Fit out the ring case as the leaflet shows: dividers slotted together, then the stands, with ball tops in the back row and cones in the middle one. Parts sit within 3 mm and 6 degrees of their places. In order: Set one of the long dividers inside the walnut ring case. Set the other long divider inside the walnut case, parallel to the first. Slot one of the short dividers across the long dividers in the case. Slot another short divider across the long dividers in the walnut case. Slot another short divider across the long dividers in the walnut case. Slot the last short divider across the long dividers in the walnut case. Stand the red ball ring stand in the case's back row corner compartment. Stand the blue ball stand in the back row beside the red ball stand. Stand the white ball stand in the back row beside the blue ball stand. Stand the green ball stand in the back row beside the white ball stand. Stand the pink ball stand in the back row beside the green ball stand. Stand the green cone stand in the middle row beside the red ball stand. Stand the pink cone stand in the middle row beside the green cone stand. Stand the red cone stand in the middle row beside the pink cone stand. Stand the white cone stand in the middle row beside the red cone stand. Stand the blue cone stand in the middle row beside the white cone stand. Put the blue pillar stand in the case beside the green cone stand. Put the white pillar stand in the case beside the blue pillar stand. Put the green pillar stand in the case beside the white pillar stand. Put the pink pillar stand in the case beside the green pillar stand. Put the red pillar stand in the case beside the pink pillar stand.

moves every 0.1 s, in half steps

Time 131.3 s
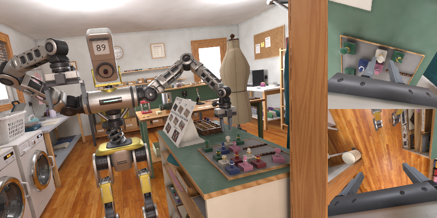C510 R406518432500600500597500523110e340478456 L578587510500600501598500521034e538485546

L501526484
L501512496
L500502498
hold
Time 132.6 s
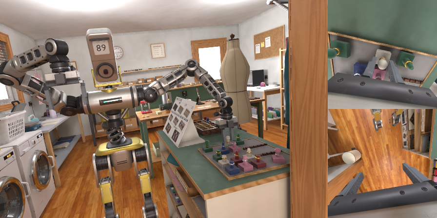C510 R406517433500600500597500523110e340478456 L578601508500600500598500519034e543493543

hold
hold
hold
L500500500500500500466
hold
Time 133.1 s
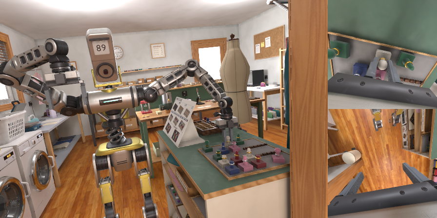C510 R406517433500600500597500523110e340478456 L578601508500600500598500519023e543493543

hold
hold
L500488500
L500468500
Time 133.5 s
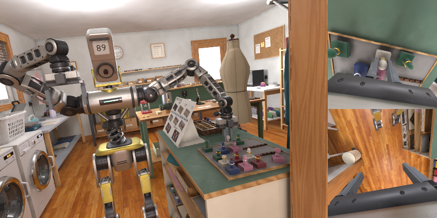C510 R406517433500600500597500523110e340478456 L578599508500600500598500519023e543493543

L500442502
L499418508
L499416530
L500432565
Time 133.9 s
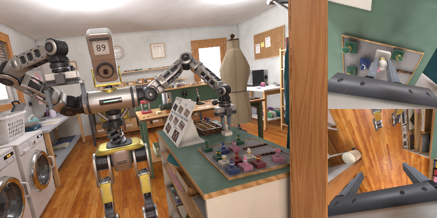C510 R406517433500600500597500523110e340478456 L578582513500600500598500519023e537482547

L500458589
L500480599e467484555
L502494604500498500500e471494554
L501500606e474498549
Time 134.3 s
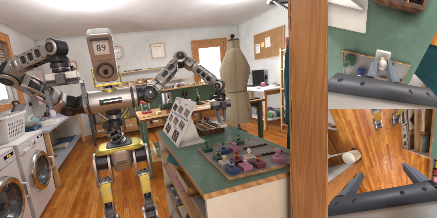C510 R406517433500600500597500523110e340478456 L579578535500600499598500520023e529478559

L501500608502498500500e474500547
L501500608e475504545
L499500605e475508543
L499500605500498500500e475510543
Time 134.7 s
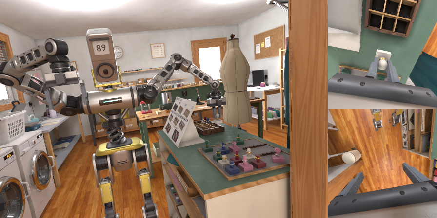C510 R406517433500600500597500523110e340478456 L579578559500600500598500521023e523479570

L501498606e479514541
L501498606502498500500e480518539
L499500605
L499500605
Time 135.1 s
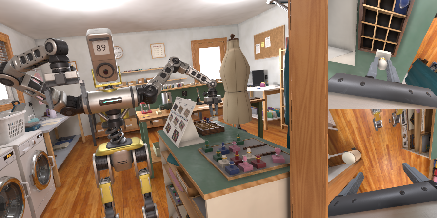C510 R406517433500600500597500523110e340478456 L579578583500600500598500522023e519484579

L501502606500498498500
L501506606
L501522597
L499544583
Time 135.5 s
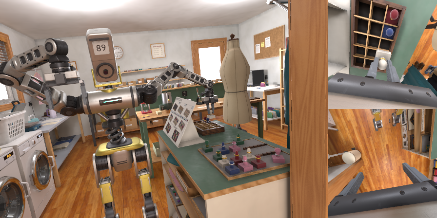C510 R406517433500600500597500523110e340478456 L579582605500600499597500523023e517492586

L499554555502500500500e513556522
L502550525
L501534504
L500514498
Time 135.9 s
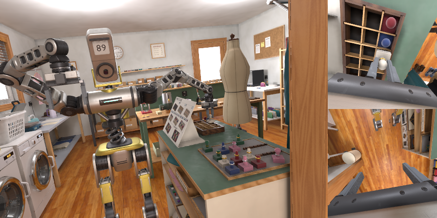C510 R406517433500600500597500523110e340478456 L579591610500600500597500523023e519501589

hold
L500500500
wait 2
L500502498
L501506496498500500500
L499510496496502499500
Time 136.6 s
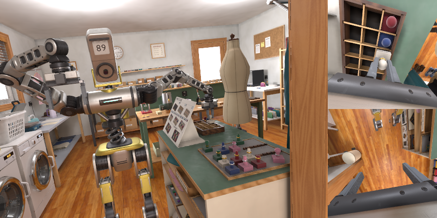C510 R406517433500600500597500523110e340478456 L579592610500600499597500523023e520502590

L498512500
L500510500
L500510500
L500510500
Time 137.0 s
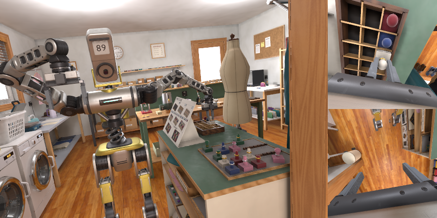C510 R406517433500600500597500523110e340478456 L579594610501600498598500522023e520503590

L500510500
L500512500
L500512500
L500510500
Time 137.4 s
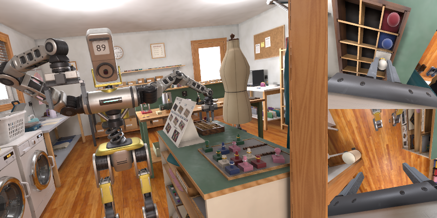C510 R406517433500600500597500523110e340478456 L579597610501600498598500522023e520505590

L500510500
L500510500
L500510500
L500508500
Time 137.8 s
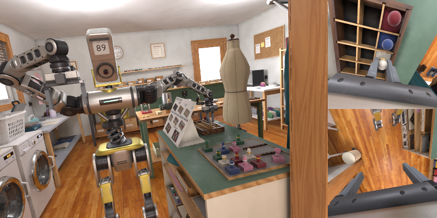C510 R406517433500600500597500523110e340478456 L579599610501600498598500522023e521506590

L500508500
hold
hold
hold
L500504500500500500511
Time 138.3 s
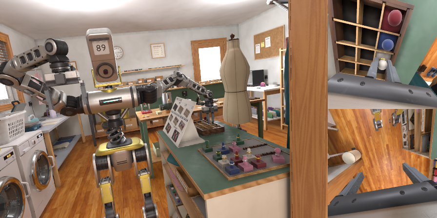C510 R406517433500600500597500523110e340478456 L579600610501600498598500522023e521507590

hold
hold
hold
L500488500
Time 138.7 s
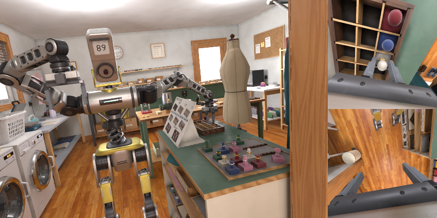C510 R406517433500600500597500523110e340478456 L579600610501600498598500522034e521507590

L500468500
L500448488
L499434467
L497440441500502500500e486440484
